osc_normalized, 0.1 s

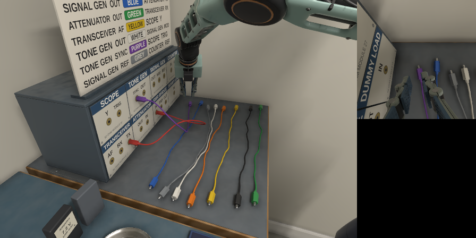R 714 -190 80, 29 -41 -87, -82 -58 0, 23. Camera 235 477 440, 54 -67 -51, -79 -62 -3

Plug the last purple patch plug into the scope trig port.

[0.007, -0.026, -0.021, -0.001, -0.001, -0.021, 0.67]
